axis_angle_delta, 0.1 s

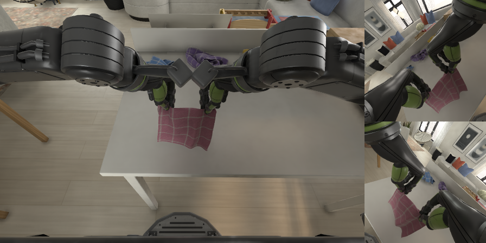R 367 -59 1064, -4 10 -99, 94 34 0, 0, tips 17 39 125, 22 51 126, 9 53 125, -11 42 119, -28 49 109. L 368 38 1065, -4 -10 -99, -94 34 0, 0, tips 13 -46 122, 22 -56 127, 4 -58 123, -13 -51 122, -27 -53 109. Base. Head 0 54. Camera 96 2 1376, 59 0 -81, 0 -100 0

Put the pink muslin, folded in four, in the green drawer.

right position: 0.0 0.0 0.0; rotation: 0.98 0.11 -0.14 0.1; thumb: 0.5 4.5 -2.9; index: -0.4 -2.6 -1.4; middle: -0.4 -1.3 -0.7; ring: 0.0 0.0 0.0; little: 0.0 0.0 0.0
left position: 0.0 0.0 0.0; rotation: 1.00 -0.03 0.07 0.1; gripper: 0.0; thumb: 0.8 -3.5 -2.4; index: -0.3 3.1 -1.5; middle: 0.1 0.7 -0.3; ring: 0.0 0.0 0.0; little: 0.0 0.0 0.0
base: -0.1 -1.0 0.0
